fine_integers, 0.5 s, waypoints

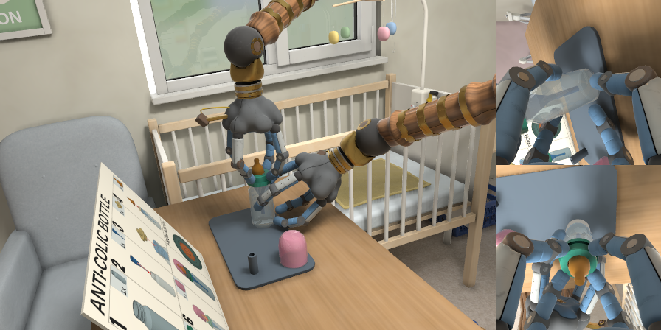R 696 -572 145, 0 0 -100, -90 -45 0, 44, tips 0 -31 177, 32 0 178, 0 33 178, -32 1 178. L 672 -556 51, 65 -50 -57, -75 -31 -58, 66, tips 0 35 179, 46 2 185, -2 -51 186, -35 0 179. Camera 1083 145 497, -42 -83 -38, -86 49 -12
69625,-57199,14511,26684,-16531,79,4420,0,-3118,17738,3187,17,17795,0,3262,17777,-3203,64,17764,67230,-55580,5114,-20476,18069,-14303,6598,0,3493,17861,4614,209,18544,-176,-5065,18643,-3497,3,17886

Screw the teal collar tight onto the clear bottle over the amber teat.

69601,-57123,14686,26693,-16515,65,4588,0,-3272,17763,3305,5,17807,19,3403,17808,-3340,71,17798,67247,-55479,4827,-20529,18082,-14180,5068,0,3499,17939,3412,-213,18266,279,-3853,18399,-3534,3,17886
